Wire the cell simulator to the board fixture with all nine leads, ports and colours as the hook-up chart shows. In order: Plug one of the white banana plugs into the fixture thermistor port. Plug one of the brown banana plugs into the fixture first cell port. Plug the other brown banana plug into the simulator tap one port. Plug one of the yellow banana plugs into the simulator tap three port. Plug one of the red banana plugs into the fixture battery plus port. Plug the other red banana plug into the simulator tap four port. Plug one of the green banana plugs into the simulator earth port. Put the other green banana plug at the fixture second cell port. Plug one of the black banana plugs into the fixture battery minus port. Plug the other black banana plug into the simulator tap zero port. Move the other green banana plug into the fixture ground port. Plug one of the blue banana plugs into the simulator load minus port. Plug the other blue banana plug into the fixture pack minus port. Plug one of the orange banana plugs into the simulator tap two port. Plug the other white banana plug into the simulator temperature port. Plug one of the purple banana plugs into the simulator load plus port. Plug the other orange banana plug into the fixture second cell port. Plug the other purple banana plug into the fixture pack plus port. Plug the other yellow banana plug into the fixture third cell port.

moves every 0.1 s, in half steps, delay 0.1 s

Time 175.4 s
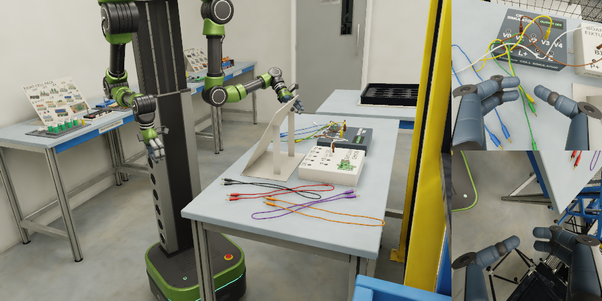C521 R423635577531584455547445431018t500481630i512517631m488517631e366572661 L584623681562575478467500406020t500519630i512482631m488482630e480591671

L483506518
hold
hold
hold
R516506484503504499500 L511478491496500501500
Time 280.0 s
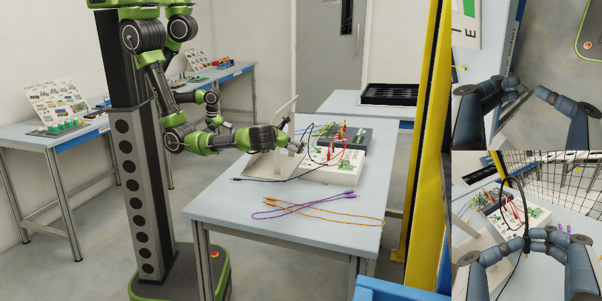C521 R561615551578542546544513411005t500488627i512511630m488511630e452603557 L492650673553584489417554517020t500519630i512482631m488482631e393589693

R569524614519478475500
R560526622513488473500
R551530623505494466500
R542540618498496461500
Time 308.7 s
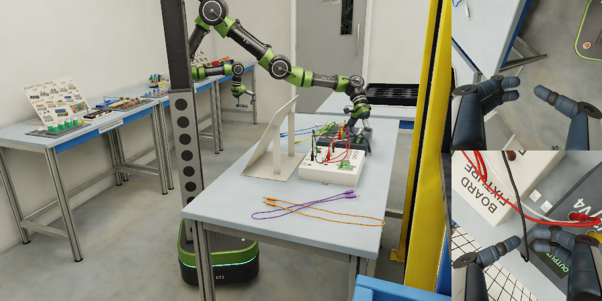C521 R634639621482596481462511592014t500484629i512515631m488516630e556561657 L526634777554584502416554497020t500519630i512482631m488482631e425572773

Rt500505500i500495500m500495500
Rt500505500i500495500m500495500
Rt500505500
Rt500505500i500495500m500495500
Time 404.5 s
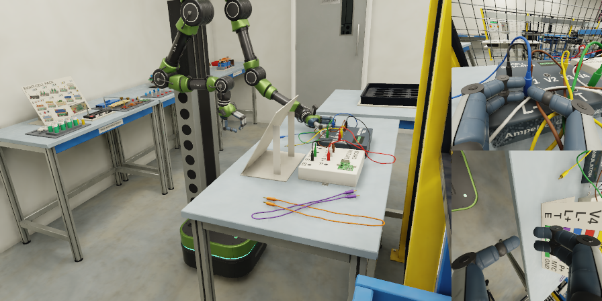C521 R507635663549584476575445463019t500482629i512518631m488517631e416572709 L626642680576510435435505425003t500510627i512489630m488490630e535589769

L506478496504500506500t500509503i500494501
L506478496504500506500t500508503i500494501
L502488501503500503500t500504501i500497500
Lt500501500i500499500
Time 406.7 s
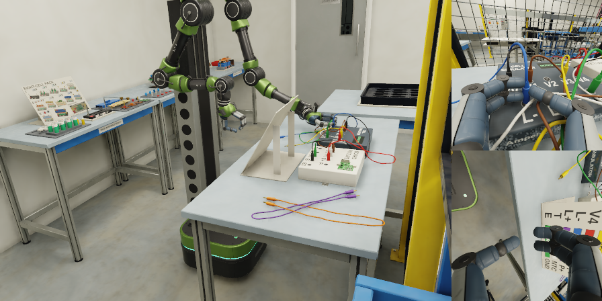C521 R507635663549584476575445463019t500482629i512518631m488517631e416572709 L627640679575513435434505425004t500511628i512490630m488489630e534589770

L499526502
hold
hold
hold
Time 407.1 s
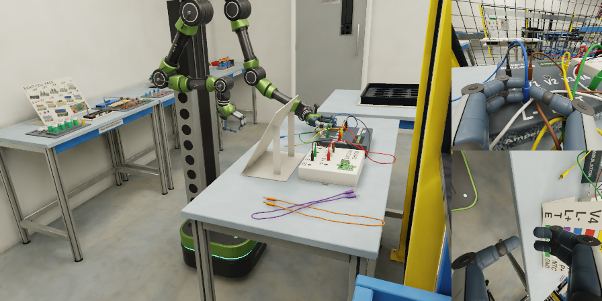C521 R506635663549584476575445463019t500482629i512518631m488517631e416572709 L627641679575513435434505425004t500510628i512490630m488489630e536589769

hold
L499508504
L499500504
L499498502
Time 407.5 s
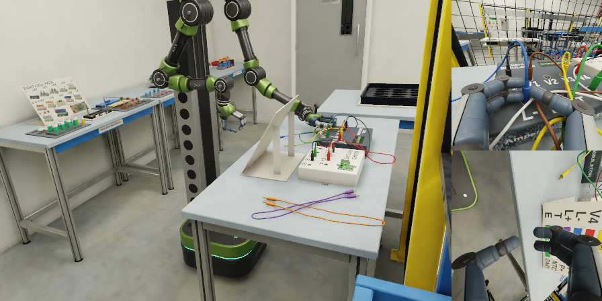C521 R507635663549584476575445463019t500482629i512518631m488517631e416572709 L627641679575513435434506425004t500510628i512490630m488489630e535589769

L499496502
L499496502
hold
L499496502
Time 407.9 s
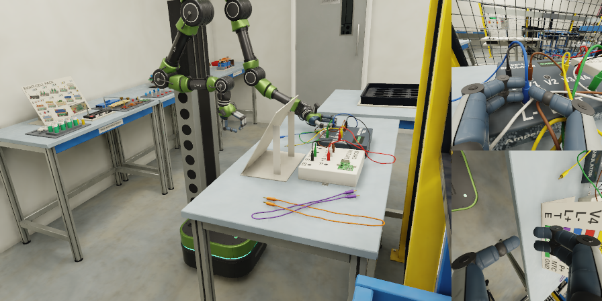C521 R507635663549584476575445463019t500482629i512518631m488517631e416572709 L627641679575514435434505425004t500510628i512490630m488489630e534589770

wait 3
L499500502m500512494
L499502502t500491494i500507496m500507496
Lt500501499i500499499m500499499
L496498505t500508501i500493500m500493500
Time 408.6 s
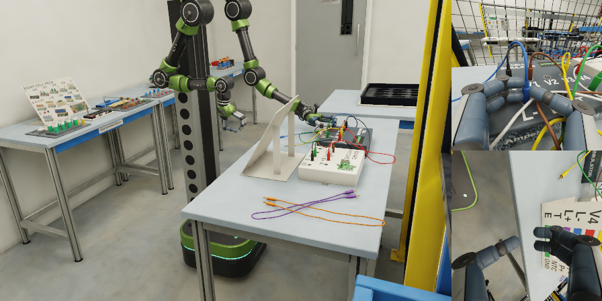C521 R507635663549584476575445463019t500482629i512518631m488517631e416572709 L627641679575513435434505425005t500511628i512490630m488489630e534589770

L482490517t500508502i500492501m500493501
R503498503 L466474531499502497500t500508502i500493501m500493501
R520494511500502500500 L462438536496510492500t500503501i500497501m500497501
R541488522501504498500 L469398536495518484500m500499500
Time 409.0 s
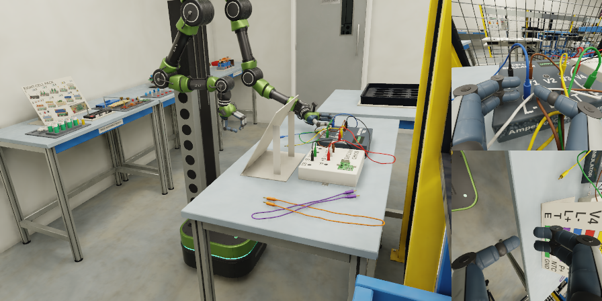C521 R507635663549584476575446463019t500482629i512518631m488517631e416572708 L624639682575513435434505425021t500520630i512482631m488482631e531590772

R574486536502512494500 L478370535497526478500
R600486549504522493500 L480362535501532473500
R622486558510532491500 L476366545510534470500
R630486565514540490500 L468380557521536469500
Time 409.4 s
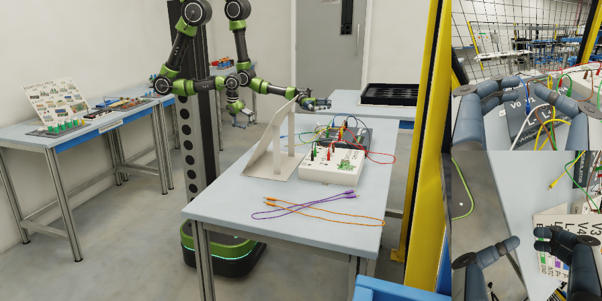C521 R520633669549583472570444456019t500482629i512518631m488517631e419578693 L619617688565503424424514436021t500520630i512482631m488482631e522591779

R634486567516546491500 L456406574535532472500
R629486567520550492500 L445432587544528475500
R626486564523552495500 L437468597556520479500
R623486561526552498500 L433498598560512485500
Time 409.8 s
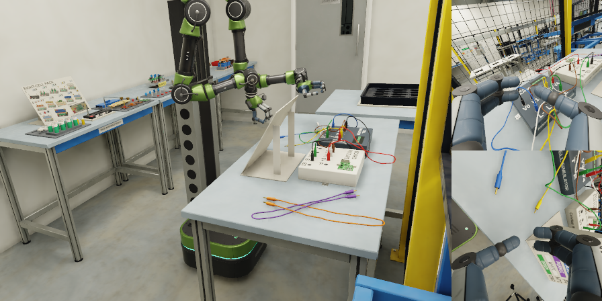C521 R544631680545583467552446434019t500482629i512518631m488517631e439588681 L612601700551511415418538457021t500520630i512482631m488482631e516592782

R622488558527552501500 L429526596563506490500
R622488556528552503500 L427544591561500495500
R622488556532552507500 L424558588560498497500
R622488556532552511500 L419566584557496500500
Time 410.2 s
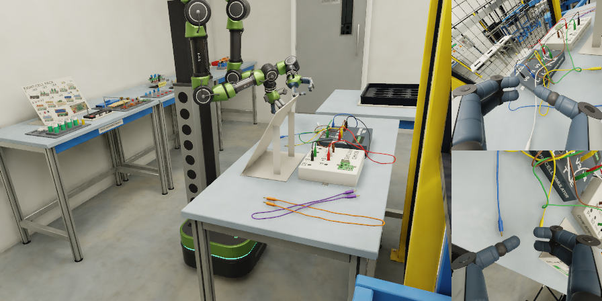C521 R565629690533589468527458413019t500482629i512518631m488517631e464592683 L599606717549539422420555477021t500520630i512482631m488482631e505591785

R622488556533550515500 L415570583557498500500
R622486556532546517500 L411572582554498502500
R624486557533544520500 L408570583553500499500
R626488558531540521500 L406568584551502498500
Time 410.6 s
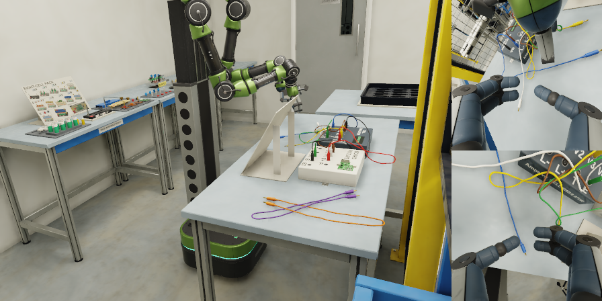C521 R586628701516596478503477403019t500482629i512518631m488517631e491589686 L585619732550562440420560495021t500520630i512482631m488482631e491588789

R627488556528536522500 L405562586551506498500
R621490554525532521500 L405556588551508498500
R605490546521524518500 L408546591550510496500
R582492538515516511500 L415538589546512495500
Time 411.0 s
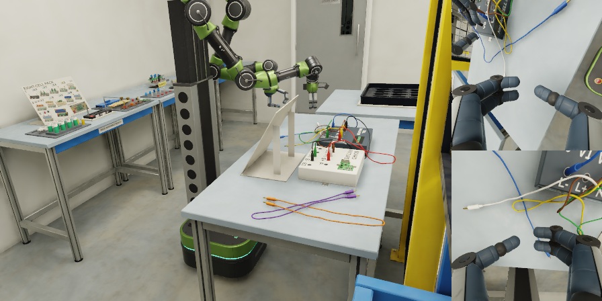C521 R608626711498600492483492402019t500482629i512518631m488517631e517577688 L569630747550577459421559516021t500520630i512482631m488482631e476582796

R549494523509508505500 L429526579540514495500
R520498511504504501500 L443518563533512496500
R502500501 L463510540522508497500
hold
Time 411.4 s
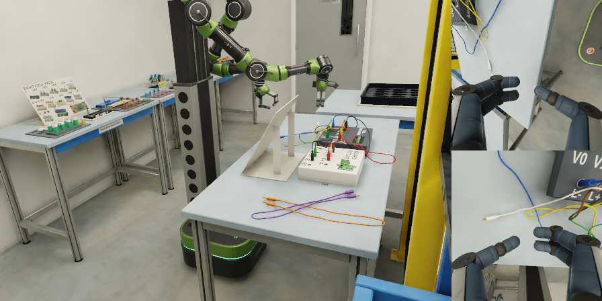C521 R616625715494600498478496403019t500482629i512518631m488517631e530567690 L557635761549583474425556535021t500520630i512482631m488482631e465574805

L494500504
hold
hold
hold
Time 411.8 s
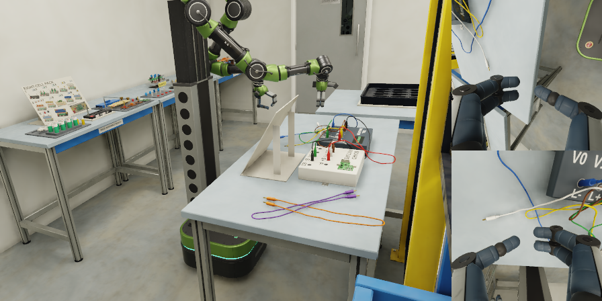C521 R616626715494600498478496403019t500482629i512518631m488517631e530567690 L556635762549584476425555537021t500520630i512482631m488482631e465572808

hold
L494498498
R494498500 L494498498
hold
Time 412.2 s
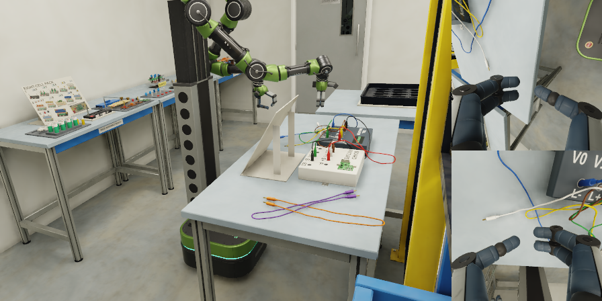C521 R616626715494600498478496403019t500482629i512518631m488517631e530568690 L556635762549584476425555537021t500520630i512482631m488482631e465572808

hold
hold
hold
B499496503
B496487509
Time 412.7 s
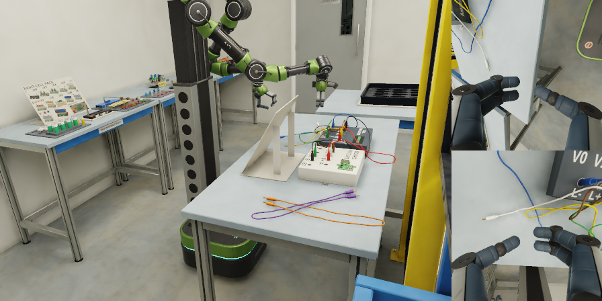C521 R616626715494600498478496403019t500482629i512518631m488517631e529568690 L556635762549584476425555537021t500520630i512482631m488482631e465572808

B494477517
B491467524
B489459530
B487451535
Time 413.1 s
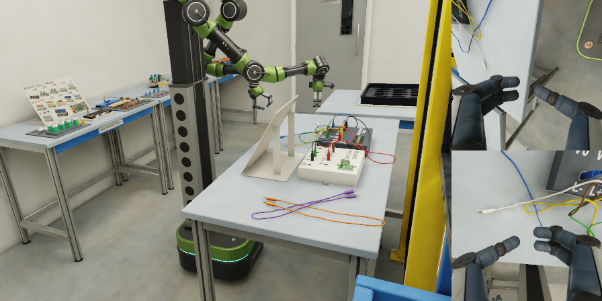C521 R610626715494600497483496401019t500482629i512518631m488517631e525568685 L548635759550584478423555533021t500520630i512482631m488482631e456572802

B487445540
R500498500 B485439544
B484435547
B484432549
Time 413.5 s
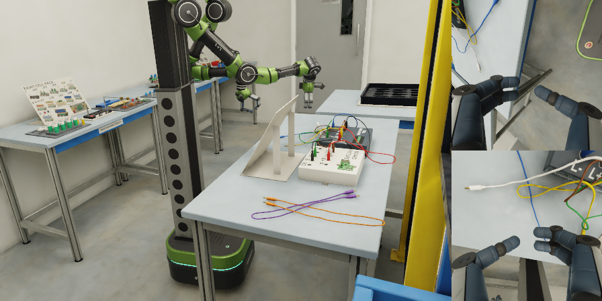C521 R597626712494600497495496400019t500482629i512518631m488517631e517568674 L529635748553584485420555524021t500520630i512482631m488482631e435572781

B484431550
B483431550
B484433549
B485436546
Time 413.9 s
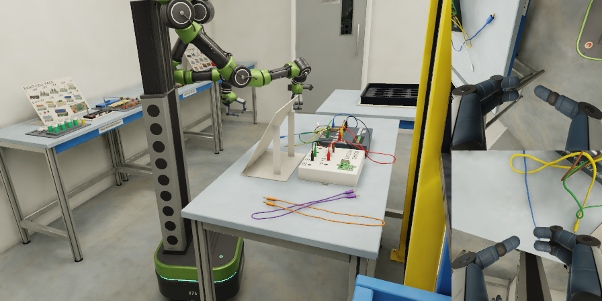C521 R581625707495600496510496401019t500482629i512518631m488517631e508568657 L509635732555583493417555512021t500520630i512482631m488482631e411572751

B485440543
B486445540
B488452535
B490460529
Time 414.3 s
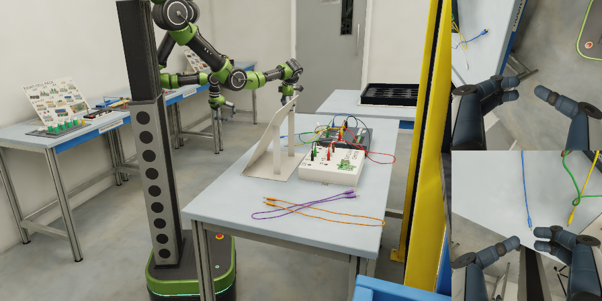C521 R569625700496600495522497403019t500482629i512518631m488517631e502568642 L494635717555583500417555501021t500520630i512482631m488482631e394572722

B492469522
B494478516
B496488509
hold
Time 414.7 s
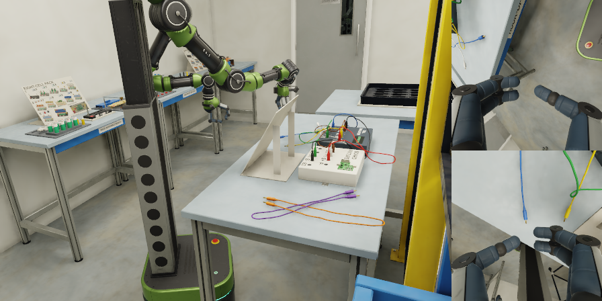C521 R563625696496600495528497404019t500482629i512518631m488517631e500568633 L488635708555583503417555497021t500520630i512482631m488482631e386572706

hold
hold
hold
hold
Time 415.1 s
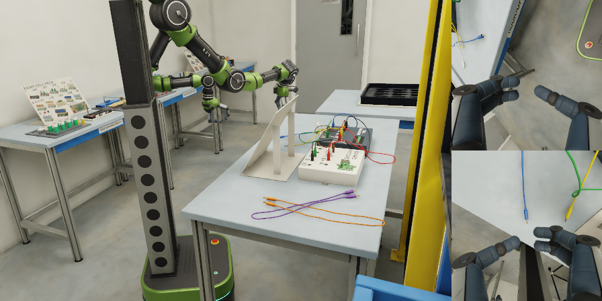C521 R563626697496600495528496404019t500482629i512518631m488517631e500568633 L488635709555584503417555496021t500520630i512482631m488482631e385572704

hold
R497502495 L497502495
R498514499e502514501 L498514499e503516499
R500532500e502532501 L500534500e503534499
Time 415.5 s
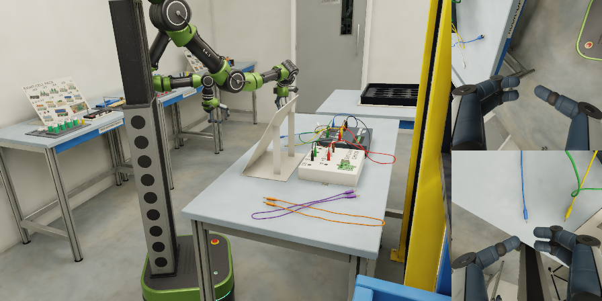C521 R563626697496600495528496404019t500482629i512518631m488517631e500568632 L487636708555584503417555496021t500520630i512482631m488482631e385572705

R498550499e502548501 L500552500e503550499
R498560499e500552500 L498560499e502554501
R499558497e500552500 L497558497e500552500
R497554497e500552500 L497554497e500552500
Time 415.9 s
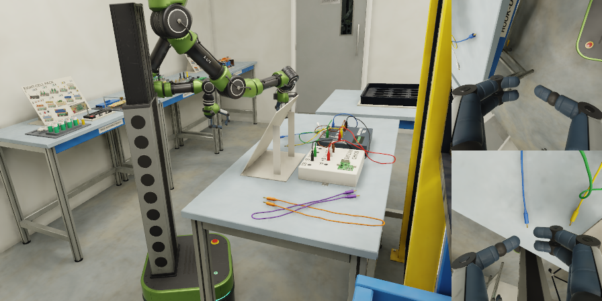C521 R563635697496600495528496404019t500482629i512518631m488517631e500574632 L488644709555584503417555496021t500520630i512482631m488482631e386579704

R497542497e500552500 L497542497e500552500
R496526499e500540500 L498526499e500540500
R498510499
hold
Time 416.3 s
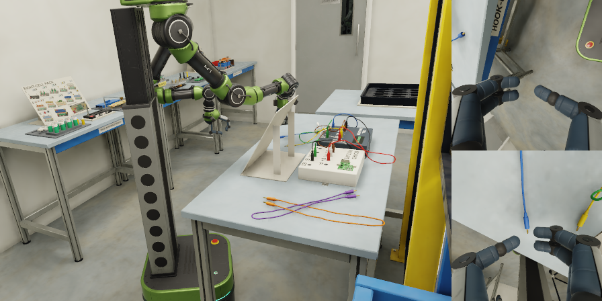C521 R563642697496600495528496404019t500482629i512518631m488517631e500583632 L487651709555584503417555496021t500520630i512482631m488482631e385587704

hold
L499500497
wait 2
R501510503
R502522507500498500500
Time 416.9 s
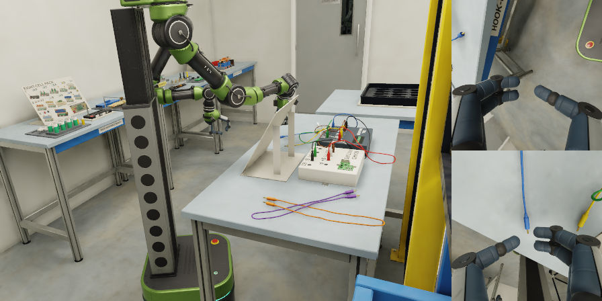C521 R563642697496600495528496404019t500482629i512518631m488517631e500584633 L487651709555584503417555496021t500520630i512482631m488482631e385588704

R502532507
R501532504
R500524500501498498500
hold
